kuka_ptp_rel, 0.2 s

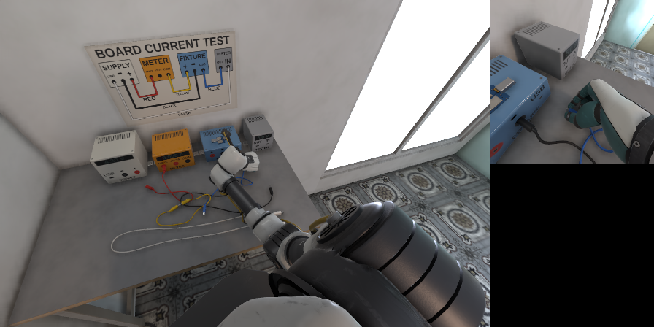R joints 14 11 79 -26 -76 115, 505 -417 17, 49 0 -87, -21 -97 -12, 0, tips 15 37 125, 16 58 126, 7 44 72, -10 41 64, -22 40 58. Torso joints 435. Base. Head -40 49. Camera 52 -54 685, 50 -42 -75, -64 -77 0

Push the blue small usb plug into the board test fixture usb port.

SET_little({little_x 0.2, little_y -0.1, little_z 1.0})
